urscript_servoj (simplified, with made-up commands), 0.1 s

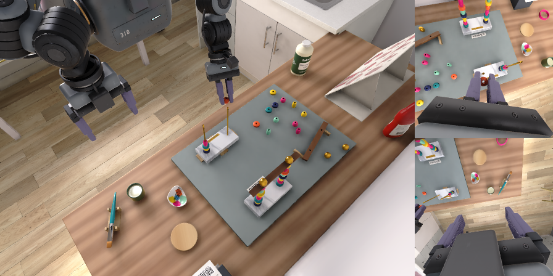R joints 148 -6 142 70 84 67 -128, 530 -313 432, 0 0 -100, 0 -100 0, 94. L joints 118 25 -106 112 -63 -4 -28, 520 28 222, 44 -22 -87, -44 -90 0, 19. Torso joints 650. Base. Camera 949 -357 894, -44 31 -84, 64 77 -6
right: servoj([2.5873, -0.1084, 2.4819, 1.2138, 1.4636, 1.1625, -2.2324])
right: rq_move(0)
left: servoj([2.0513, 0.4400, -1.8421, 1.9583, -1.0973, -0.0769, -0.4890])
left: rq_move(205)
set_torso([0.650])
set_base([0.000, 0.000, 0.0000])

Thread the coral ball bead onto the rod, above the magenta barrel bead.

right: servoj([2.5879, -0.1069, 2.4835, 1.2127, 1.4643, 1.1640, -2.2307])
left: servoj([2.0528, 0.3109, -1.8125, 1.8607, -1.1018, -0.0435, -0.4771])
left: rq_move(210)
set_base([0.000, 0.000, -0.0001])
